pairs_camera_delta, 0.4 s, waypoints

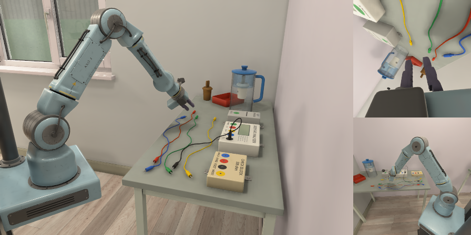R 68 -57 1225, 63 51 59, -77 49 41, 21. Base. Camera 1268, 0 -94 -35

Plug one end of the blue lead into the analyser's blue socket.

position x=-22 y=-13 z=+52 rotation rx=+17.0 ry=+8.5 rz=+17.4 | base forward=+0 left=+0 turn_left=+0.0
